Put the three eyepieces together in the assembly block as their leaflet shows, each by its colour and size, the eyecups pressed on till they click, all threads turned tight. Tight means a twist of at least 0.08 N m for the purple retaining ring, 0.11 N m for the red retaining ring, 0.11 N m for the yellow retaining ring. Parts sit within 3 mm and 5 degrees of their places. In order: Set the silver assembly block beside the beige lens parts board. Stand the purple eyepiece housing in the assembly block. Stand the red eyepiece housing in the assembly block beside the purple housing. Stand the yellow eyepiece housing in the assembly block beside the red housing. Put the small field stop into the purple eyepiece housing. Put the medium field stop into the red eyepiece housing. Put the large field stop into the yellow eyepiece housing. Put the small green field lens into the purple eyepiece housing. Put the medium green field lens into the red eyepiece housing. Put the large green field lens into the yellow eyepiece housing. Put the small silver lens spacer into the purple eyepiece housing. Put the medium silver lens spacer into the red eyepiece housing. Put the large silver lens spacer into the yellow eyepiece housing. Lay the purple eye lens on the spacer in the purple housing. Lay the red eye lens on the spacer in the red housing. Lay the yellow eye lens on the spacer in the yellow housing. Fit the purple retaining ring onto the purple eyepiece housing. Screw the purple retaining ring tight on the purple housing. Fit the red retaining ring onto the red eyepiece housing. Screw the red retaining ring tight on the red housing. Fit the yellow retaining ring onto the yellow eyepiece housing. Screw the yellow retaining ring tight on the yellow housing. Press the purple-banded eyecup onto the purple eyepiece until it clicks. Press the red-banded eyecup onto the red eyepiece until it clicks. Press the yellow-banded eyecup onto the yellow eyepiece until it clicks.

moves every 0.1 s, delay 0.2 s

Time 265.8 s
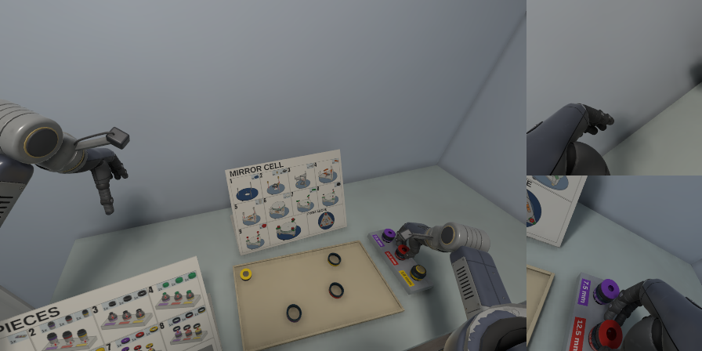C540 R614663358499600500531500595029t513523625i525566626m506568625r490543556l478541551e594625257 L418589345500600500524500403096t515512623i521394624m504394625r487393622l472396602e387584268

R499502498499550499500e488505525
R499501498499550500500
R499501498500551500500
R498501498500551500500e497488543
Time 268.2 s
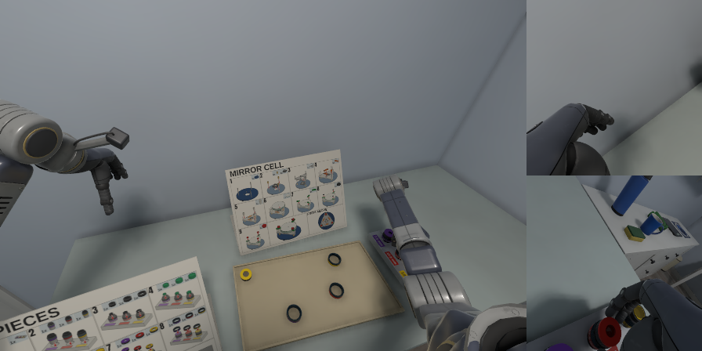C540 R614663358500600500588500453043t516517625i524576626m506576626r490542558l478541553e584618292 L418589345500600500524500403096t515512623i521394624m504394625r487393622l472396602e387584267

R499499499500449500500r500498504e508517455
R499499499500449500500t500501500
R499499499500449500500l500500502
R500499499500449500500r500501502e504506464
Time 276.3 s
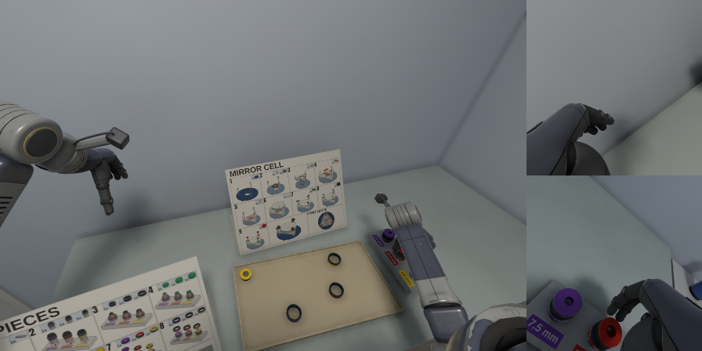C540 R614664358500600500589500546043t515518624i524576625m507576625r491540566l478539560e588627265 L418589345500600500524500403096t515512623i521394624m504394625r487393622l472396602e387584268

R500499499501449501500e520488481
R501499499501450500500
R502500499500452500500
R501500499500453501500
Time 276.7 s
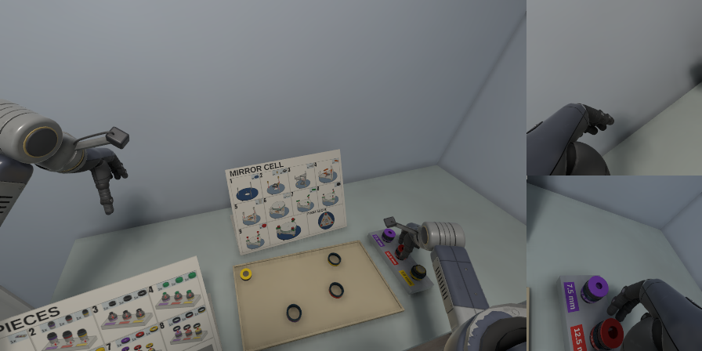C540 R614664358500600500531500595043t515518624i524576625m507576625r491540566l478539560e596623256 L418589345500600500524500403096t515512623i521394624m504394625r487393622l472396602e387584268

R501499499500452501500
R501498499500450501500
R500498500500449501500
R500498500500451501500
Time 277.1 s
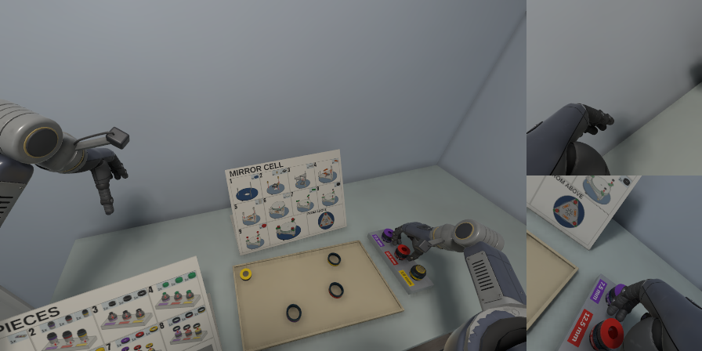C540 R614664358500600499460501592043t515518624i524576625m507576625r491540566l478539560e605613264 L418589345500600500524500403096t515512623i521394624m504394625r487393622l472396602e387584268

R500498500501453500500
R499497499501463500500
R499498499500482500500
R499499498500495500500
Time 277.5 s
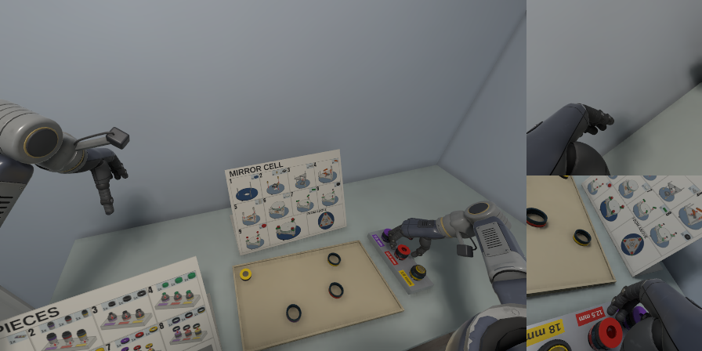C540 R614664358500600500409500542043t515518624i524576625m507576625r491540566l478539560e606601285 L418589345500600500524500403096t515512623i521394624m504394625r487393622l472396602e387584267

hold
hold
R500499499
Rt500503500i500497500m500497500
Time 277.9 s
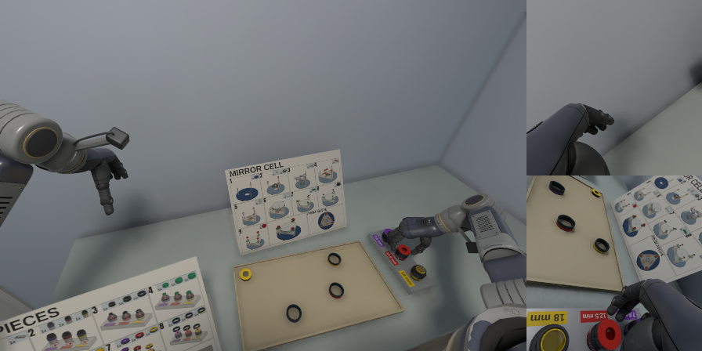C540 R614664358500600500406500533043t515518624i524576625m507576625r491540566l478539560e606600287 L418589345500600500524500403096t515512623i521394624m504394625r487393622l472396602e387584268

Rt500505500i500495500m500496500
Rm500496500
Rt500504500i500496500m500496500
Rt500499500i500496500m500496500
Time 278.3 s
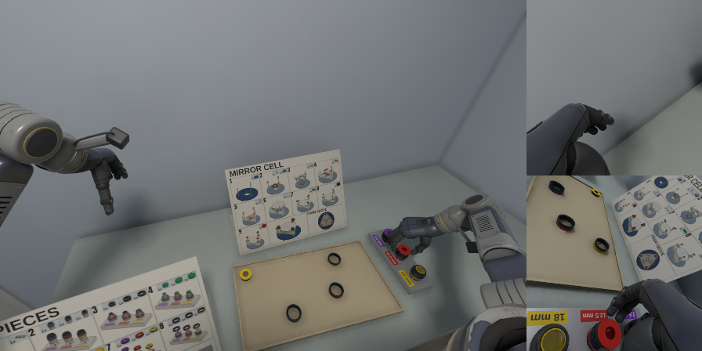C540 R614664358500600500406500534037t515521624i524573625m507573625r491540566l478539560e606600287 L418589345500600500524500403096t515512623i521394624m504394625r487393622l472396602e387584267

Ri500496500m500496500
Ri500495500m500495500
Ri500495500m500501500
Rt500507499i500499499m500499499
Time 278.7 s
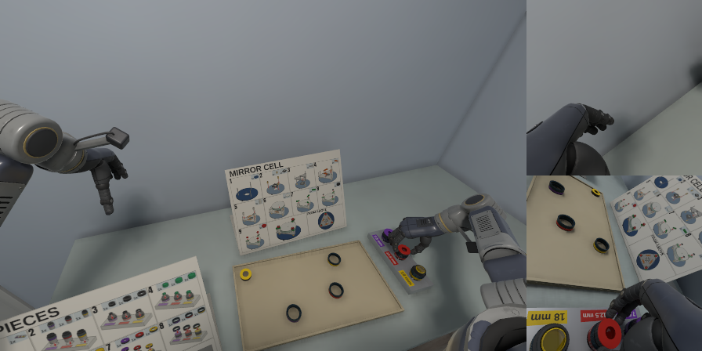C540 R614664358500600500406500534034t515520624i524568625m507569625r491540566l478539560e606600287 L418589345500600500524500403096t515512623i521394624m504394625r487393622l472396602e387584268

Rt501514498i499497499m499497499r500501498l501500498
Rt501515498m499495499r500500497
R500500499t501510498l501501497
R499502499500502500500t501510498i499494499m500494498r500500497
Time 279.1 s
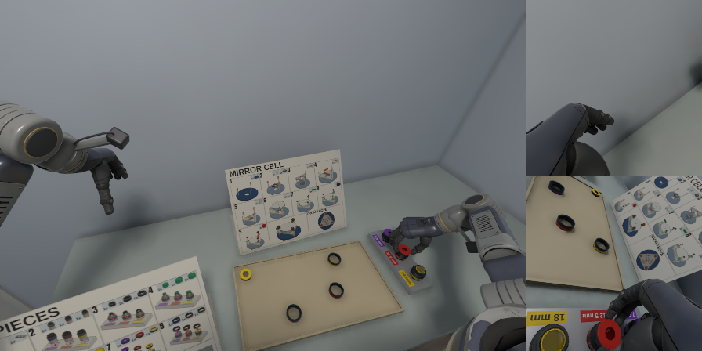C540 R614664358500600500406500534031t515522624i524568625m506568625r491540565l479539559e606600287 L418589345500600500524500403096t515512623i521394624m504394625r487393622l472396602e387584268

R499502499500517499500i499493498r500500497l500500498e505512478
R500502498500535499500t501512497i499493498m500494498l500500498
R499502497500545500500t500515497i499493498m500494498r499500497l500500498
R500502498500550500500t501516496i499492498m500493498l500501498e492529451
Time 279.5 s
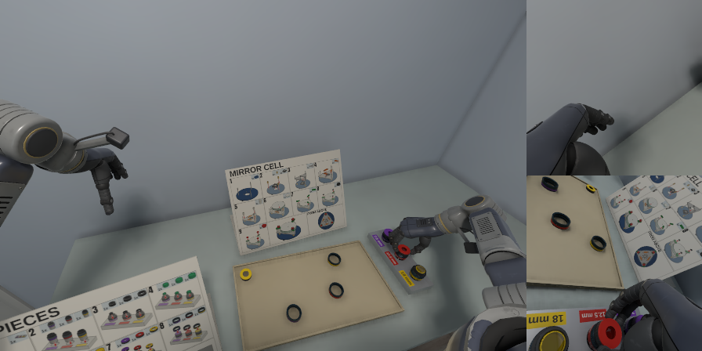C540 R615664358501600499413501550030t515522624i524568625m506567625r491540561l479540556e608605277 L418589345500600500524500403096t515512623i521394624m504394625r487393622l472396602e387584267

R499501499500551500500r500501497l500501498
R499501498501549500500l500501498
R499501499501547500500r500501498l500501498
R498501499500547500500
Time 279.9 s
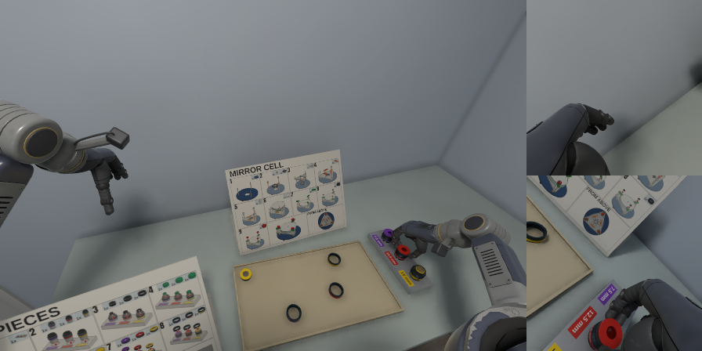C540 R614664358500600499469501595029t514523624i524567625m506568625r490540558l478541553e603617259 L418589345500600500524500403096t515512623i521394624m504394625r487393622l472396602e387584268

R498500499500548500500
R498500499500549500500r500501499l500500499
R499501499500550500500e481513517
R499501499500551499500
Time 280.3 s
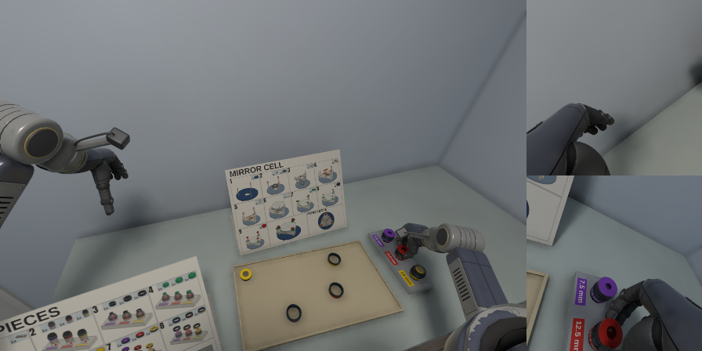C540 R614664358499600500539500592029t514523624i524567625m506568625r490541557l478542552e593625258 L418589345500600500524500403096t515512623i521394624m504394625r487393622l472396602e387584268

R499501498499552499500t503515497m500492497r499502499e491500534
R499500498499552500500
R499501499500552500500
R498500499500552499500e494483549
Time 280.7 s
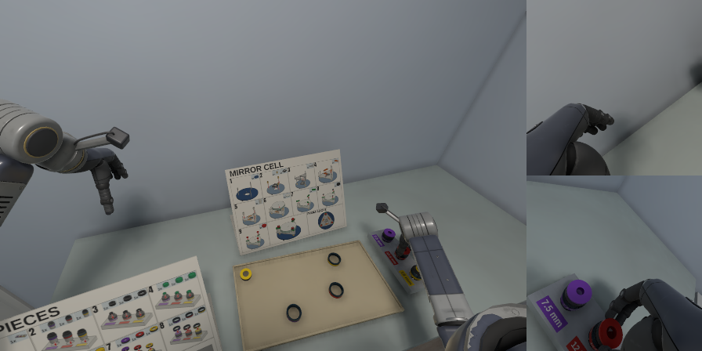C540 R615664358500600500592500540029t515523624i524568625m506568625r490543556l478542551e588626271 L418589345500600500524500403096t515512623i521394624m504394625r487393622l472396602e387584268

R498500499499552500500
R499500499500552500500
R499500499500551500500
R499500499499547500500
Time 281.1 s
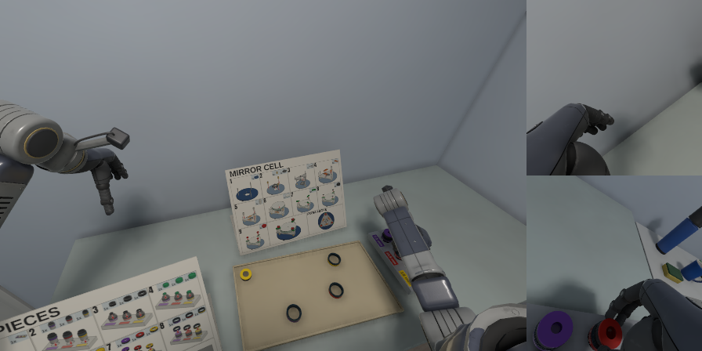C540 R615664358500600501593500464030t515523624i524567625m506567624r490543556l478542551e585618291 L418589345500600500524500403096t515512623i521394624m504394625r487393622l472396602e387584268

R498500499499542500500
R498500499500531500500
R498500499501514500500
hold
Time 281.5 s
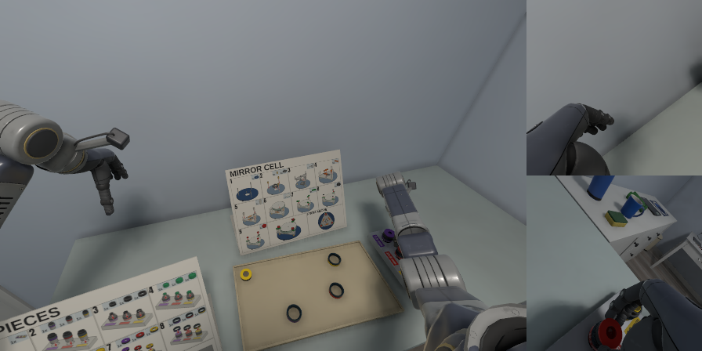C540 R615664358501600500550499414029t515523624i524567625m506567624r490543556l478542551e580605308 L418589345500600500524500403096t515512623i521394624m504394625r487393622l472396602e387584267

R499500499500500501500
hold
hold
hold
